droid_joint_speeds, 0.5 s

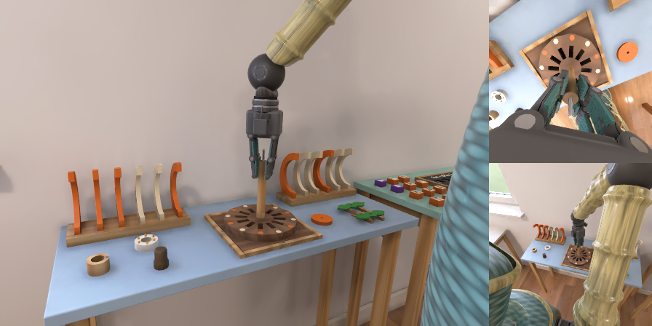R joints 150 10 17 115 -25 -42 82, 655 -143 156, -1 0 -100, -79 -61 1, 19. Torso joints 510. Camera 106 321 348, 78 -58 -24, -59 -81 3

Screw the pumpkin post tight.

[0.09, -0.44, -0.34, 0.00, 0.90, 0.12, 1.44, 0.87, 0.002]
